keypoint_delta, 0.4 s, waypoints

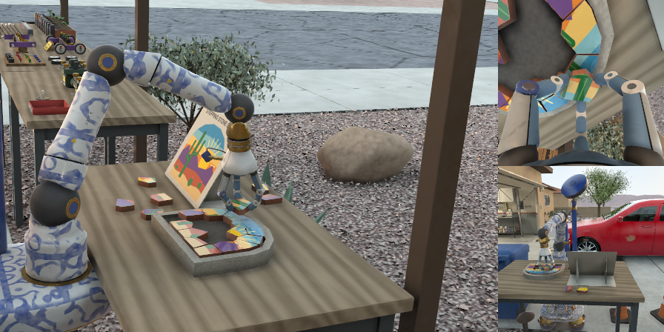R 12 626 1682, 6 99 9, 78 -10 62, 45, tips 0 -29 146, 27 15 146, -27 16 146. Base. Camera 709, 2 30 95, 100 -6 0

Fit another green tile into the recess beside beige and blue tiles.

R483500492524499501478501504t500516494i480489491m523488490 B500500500
